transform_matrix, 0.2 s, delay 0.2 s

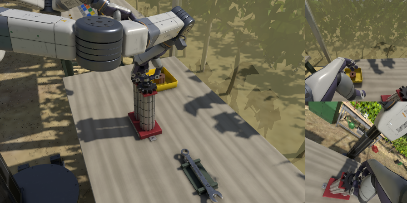R 538 -223 226, 0 0 -100, -97 26 0, 4, tips 18 33 106, 19 60 108, 6 45 63, -10 42 56, -22 42 51. L 575 40 293, 15 -55 -82, -96 -26 0, 69, tips 15 -5 124, 24 -89 126, 6 -89 125, -10 -40 66, -21 -39 59. Base. Camera 274 -877 677, 32 73 -61, 92 -40 1
right matrix: -0.257 -0.966 -0.001 0.538 -0.966 0.257 0.005 -0.223 -0.005 0.002 -1.000 0.226; gripper: 0.004; thumb: 0.018 0.033 0.106; index: 0.019 0.060 0.108; middle: 0.006 0.045 0.063; ring: -0.010 0.042 0.056; little: -0.022 0.042 0.051
left matrix: 0.214 -0.965 0.154 0.575 -0.791 -0.263 -0.552 0.040 0.573 -0.003 -0.819 0.293; gripper: 0.069; thumb: 0.015 -0.005 0.124; index: 0.024 -0.089 0.126; middle: 0.006 -0.089 0.125; ring: -0.010 -0.040 0.066; little: -0.021 -0.039 0.059
base: 0.000 0.000 0.000

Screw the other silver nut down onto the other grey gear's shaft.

right matrix: -0.693 -0.721 0.002 0.541 -0.721 0.693 0.003 -0.225 -0.004 0.001 -1.000 0.222; gripper: 0.000; thumb: 0.019 0.039 0.103; index: 0.020 0.051 0.104; ring: -0.010 0.042 0.057
left matrix: 0.214 -0.965 0.153 0.575 -0.791 -0.263 -0.552 0.040 0.573 -0.003 -0.820 0.292; gripper: 0.068; index: 0.024 -0.089 0.125; little: -0.021 -0.039 0.058
